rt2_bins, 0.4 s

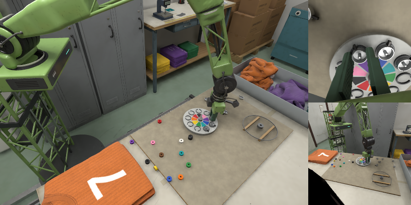R 912 -143 31, 0 0 -100, -14 -99 0, 23. Base. Camera 580 -760 741, 4 73 -68, 100 -6 -1

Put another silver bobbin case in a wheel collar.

0 128 128 126 128 128 128 210 128 128 128
